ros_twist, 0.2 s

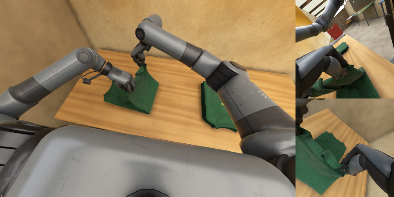R 574 124 232, -2 -23 -97, 10 97 -23, 0, tips 14 38 124, 24 53 126, 6 57 127, -13 48 121. L 375 150 232, -3 -24 -97, 9 96 -25, 3, tips 15 -32 124, 24 -51 125, 6 -53 127, -13 -49 121. Base. Head 9 62. Camera 114 11 672, 46 7 -88, 16 -99 0

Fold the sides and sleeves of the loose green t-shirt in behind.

right_twist: {linear: {x: -0.012, y: -0.067, z: 0.001}, angular: {x: 0.00, y: 0.00, z: -0.11}}
right_gripper: {position: 0.000}
right_thumb: {thumb_x: 0.000, thumb_y: 0.000, thumb_z: 0.000}
right_index: {index_x: 0.000, index_y: 0.000, index_z: 0.000}
right_middle: {middle_x: 0.000, middle_y: 0.000, middle_z: 0.000}
right_ring: {ring_x: 0.000, ring_y: 0.000, ring_z: 0.000}
left_twist: {linear: {x: -0.009, y: -0.046, z: -0.001}, angular: {x: 0.00, y: 0.00, z: -0.10}}
left_gripper: {position: 0.000}
left_thumb: {thumb_x: 0.000, thumb_y: 0.000, thumb_z: 0.000}
left_index: {index_x: 0.000, index_y: 0.000, index_z: 0.000}
left_middle: {middle_x: 0.000, middle_y: 0.000, middle_z: 0.000}
left_ring: {ring_x: 0.000, ring_y: 0.000, ring_z: 0.000}
cmd_vel: {linear: {x: 0.027, y: 0.000}, angular: {z: 0.14}}
head: {pan: 0.00, tilt: 0.00}
